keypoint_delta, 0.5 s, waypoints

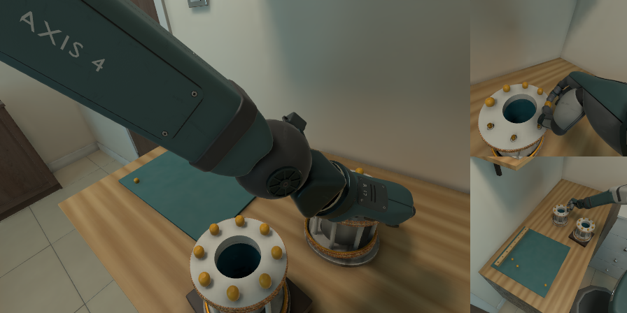R 165 308 253, 18 88 44, 94 -3 -33, 4, tips 18 32 107, 18 59 108, 7 43 69. Base. Camera 425, -7 57 82, 99 13 0

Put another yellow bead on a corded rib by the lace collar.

R485470531478504497502503495t499493500i499509500m500500504 B500500500
